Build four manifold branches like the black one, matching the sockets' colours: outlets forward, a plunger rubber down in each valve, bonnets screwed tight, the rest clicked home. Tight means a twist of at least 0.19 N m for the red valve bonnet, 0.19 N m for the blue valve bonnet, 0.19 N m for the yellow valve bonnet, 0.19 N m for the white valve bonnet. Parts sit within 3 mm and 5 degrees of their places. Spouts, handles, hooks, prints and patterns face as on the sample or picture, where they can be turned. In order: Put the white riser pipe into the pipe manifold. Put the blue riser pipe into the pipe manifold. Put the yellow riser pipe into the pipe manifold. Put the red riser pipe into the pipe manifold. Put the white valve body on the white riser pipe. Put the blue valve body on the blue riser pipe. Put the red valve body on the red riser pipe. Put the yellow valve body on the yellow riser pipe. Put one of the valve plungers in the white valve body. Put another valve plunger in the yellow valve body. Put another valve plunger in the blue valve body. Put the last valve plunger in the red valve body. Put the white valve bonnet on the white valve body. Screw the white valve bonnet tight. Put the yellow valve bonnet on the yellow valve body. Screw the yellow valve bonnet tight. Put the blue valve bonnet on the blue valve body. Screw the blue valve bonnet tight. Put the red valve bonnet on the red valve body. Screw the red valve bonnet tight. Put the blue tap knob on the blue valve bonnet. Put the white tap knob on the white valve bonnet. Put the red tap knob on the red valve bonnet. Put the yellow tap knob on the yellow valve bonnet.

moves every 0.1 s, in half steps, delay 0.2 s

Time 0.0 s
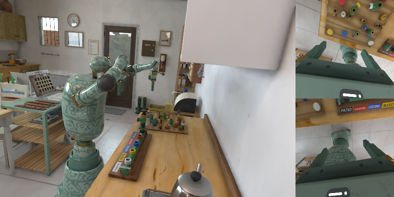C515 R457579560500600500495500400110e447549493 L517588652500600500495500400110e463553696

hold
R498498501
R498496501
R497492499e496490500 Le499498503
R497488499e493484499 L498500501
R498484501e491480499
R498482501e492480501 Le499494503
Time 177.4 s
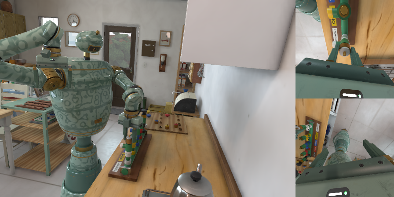C515 R402549441500600500409500458110e342528420 L484613455500600501591500459036e485567526

hold
hold
L498498501497494499500
L498498501499456498500
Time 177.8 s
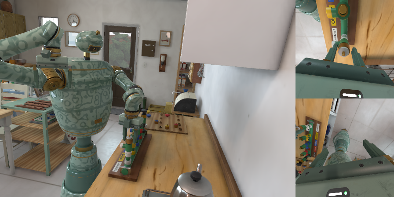C515 R402549441500600500409500458110e342528420 L485613454500600501591500459046e485567526

L500498500500416500500
L500498500500400500500
L501500502500398500500
L499500503500396500500
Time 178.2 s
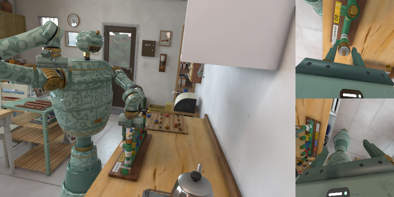C515 R402549441500600500409500458110e342528420 L485613454500600500600500501046e486566526

L498498501500394500500
L500498500500394500500
L500498500500396500500
L501500502500396500500
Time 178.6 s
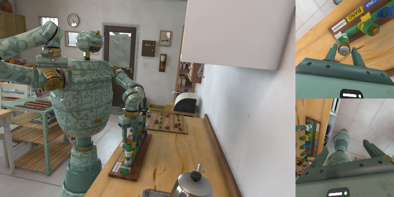C515 R402549441500600500409500458110e342528420 L485613454500600500569500572046e486564526

L501498502500396500500
L499498503500396500500e506482500
L498498501500396500500
L498498501500396500500
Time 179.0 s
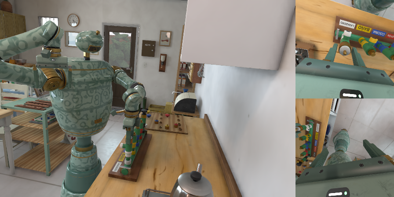C515 R402549441500600500409500458110e342528420 L485613454500600500497500600046e488562526

L498500501500396500500
L500498500500396500500
L501498502500396500500
L498500501500398500500
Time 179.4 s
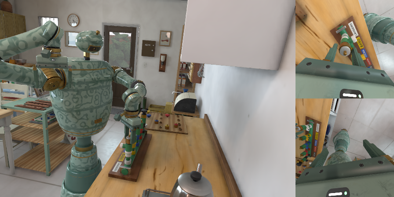C515 R402549441500600500409500458110e342528420 L485613454501600500426500567046e488559526

L498498501500398500500
L498498501500396500500
L501500502500396500500e502478499
L498500501500396500500
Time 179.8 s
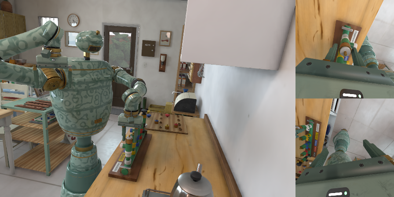C515 R402549441500600500409500458110e342528420 L485613454501600501400501494046e488556526

L498498501500396500500
L498498501498396501500
L501498502498396501500
L501498502500396500500
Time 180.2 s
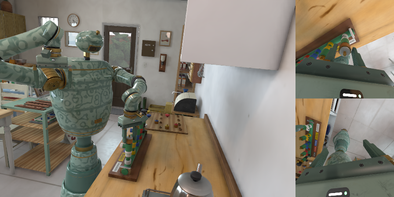C515 R402549441500600500409500458110e342528420 L484613454501600501434501425046e489551526

L500498500500396500500
L498498501500396500500
L498500501500404500500
L500500500500440500500
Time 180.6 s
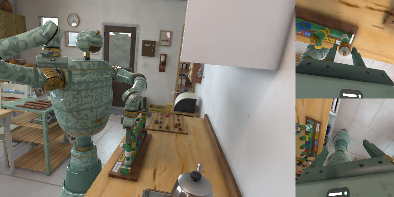C515 R402549441500600500409500458110e342528420 L485613454500600500508500400046e488548526

L501500502500478500500
hold
L500498500500502500460
L500498500500502500460
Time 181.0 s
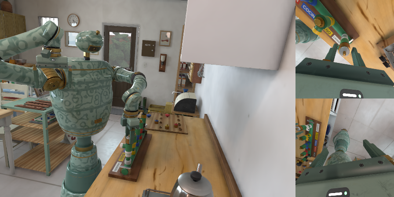C515 R402549441500600500409500458110e342528420 L485613454500600501544500410046e488547526

L498498501500500500465
hold
L500500500500508500500
L500500500500546500500e501504502
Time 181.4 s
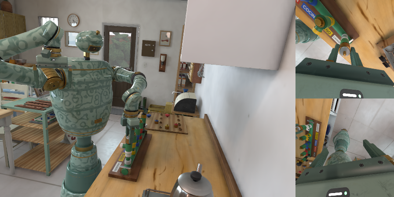C515 R402549441500600500409500458110e342528420 L485613454500600501544500410035e488547526

L500500500500588500500
L500500500501604502500
L498500501501608502500
L499500503500608500500
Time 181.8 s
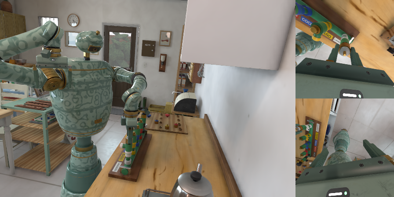C515 R402549441500600500409500458110e342528421 L485613454500600500500500400035e488549526

L499500503500608500500
L501500502501608502500e498512496
L501500502501608502500
L499500503500608500500
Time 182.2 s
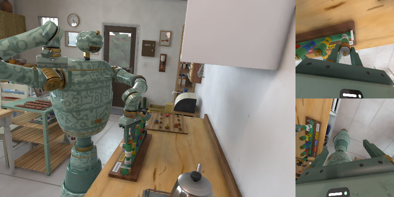C515 R402549441500600500409500458110e342528421 L485613454500600500427500432035e489553526

L501500502500608500500
L501500502500608500500
L501500502500608500500
L501500502500608500500
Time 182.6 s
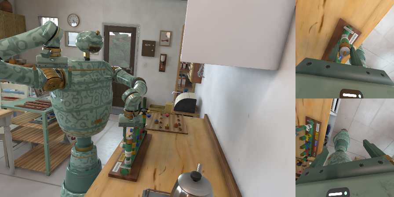C515 R402549441500600500409500458110e342528421 L484613454500600500400500508035e489557526

L501500502500610500500
L503500501500608500500
L503500501500608500500
L503500501500608500500e496508502
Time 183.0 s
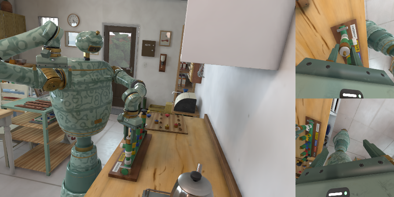C515 R402549441500600500409500458110e342528421 L484613454500600500438500579035e488561526

L503500501500608500500
L503500501500608500500
L503500501500608500500
L503500501500608500500
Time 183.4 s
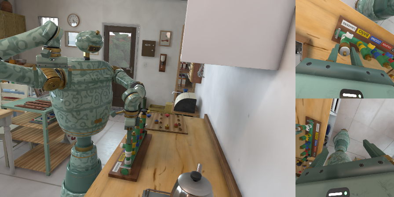C515 R402549441500600500409500458110e342528420 L484613454500600500516500599035e487563526

L503500501500608500500
L503500501500608500500
L502500499500608500500
L502500499500606500500
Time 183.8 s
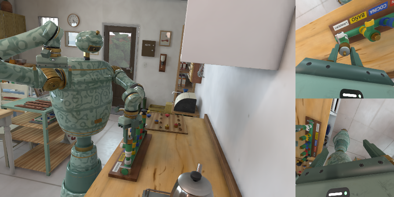C515 R402549441500600500409500458110e342528420 L484613454500600500584500554035e486566526

L502500499500606500500
L502500499500610500500e498502501
L502502499500600500500
L502500499500562500500
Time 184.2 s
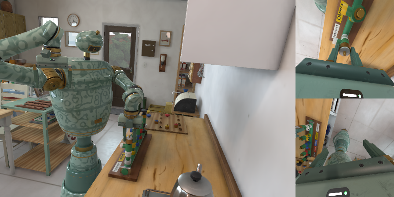C515 R402549441500600500409500458110e342528420 L484613454500600501597500476035e485568526

L502500499500522500500
hold
hold
L500500500500500500510
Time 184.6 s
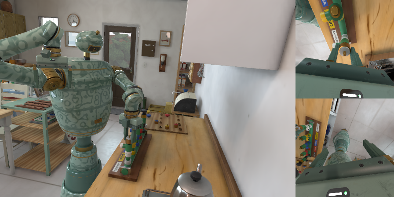C515 R402549441500600500409500458110e342528420 L484613454500600501581500441035e484568526

hold
hold
L500500500
L498500501500490500500
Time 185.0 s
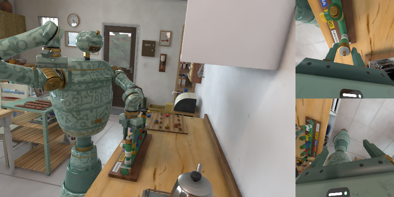C515 R402549441500600500409500458110e342528420 L485613454500600501580500441045e485568526

L498498501500452500500
L500498500500414500500
L500498500500396500500
L501500502499392498500
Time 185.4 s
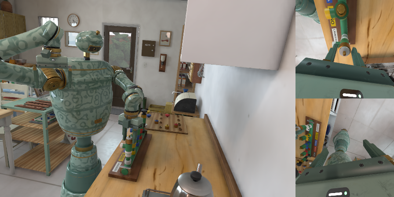C515 R402549441500600500409500458110e342528420 L485613454500600501596500472045e485567526

L501500502499390498500
L498498501500392500500
L498498501500392500500
L500498500500392500500
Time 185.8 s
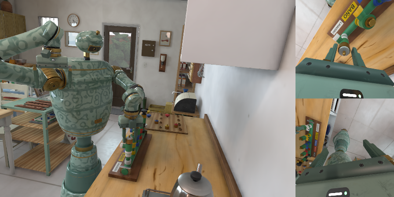C515 R402549441500600500409500458110e342528420 L485613454500600500586499552045e486566526

L500498500500392500500
L499500503500392500500
L499498503500392500500
L501498502500392500500e507482501
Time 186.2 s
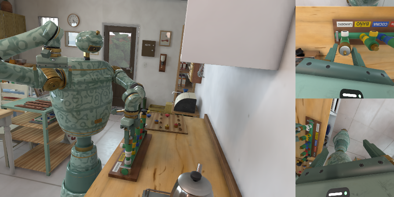C515 R402549441500600500409500458110e342528420 L484613454501600500520500598045e487563526

L500500500500392500500
L500498500500392500500
L498498501500392500500
L498498501500392500500
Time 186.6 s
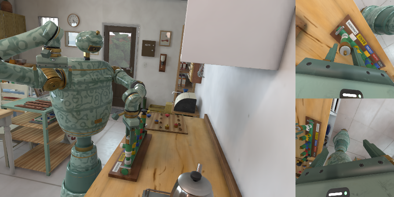C515 R402549441500600500409500458110e342528420 L485613454500600500441500581045e488560526

L498500501500392500500
L501500502500392500500
L500498500500392500500
L498498501500392500500
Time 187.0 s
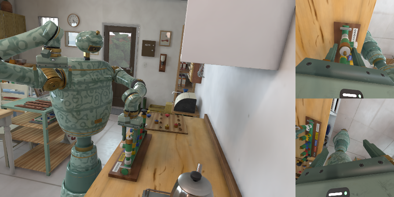C515 R402549441500600500409500458110e342528420 L485613454501600500401501511045e488557526

L498498501500392500500e501478502
L501498502500392500500
L501498502500392500500
L498500501500392500500
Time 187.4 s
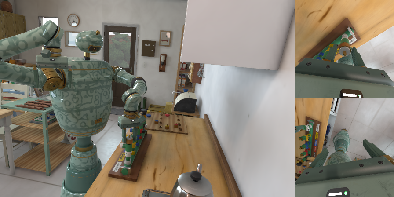C515 R402549441500600500409500458110e342528420 L485613454501600501425501434045e488553526

L498498501500392500500
L500498500500392500500
L501498502500392500500
L498498501500400500500e498478501
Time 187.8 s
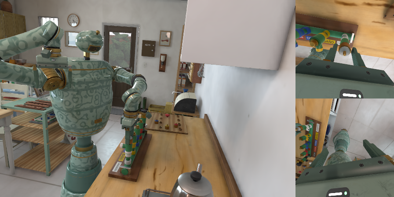C515 R402549441500600500409500458110e342528420 L485613454500600501498501400045e488550526

L500500500500438500500
L501500502500480500500
L501498502
L501498502499500498495
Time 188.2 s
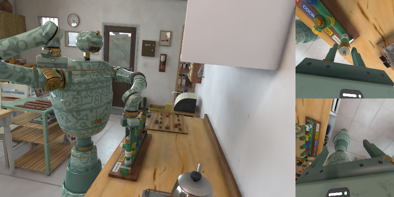C515 R402549441500600500409500458110e342528421 L484613454500600501545501410045e488547525

hold
L500500500500500500495
hold
L500500500500502500495
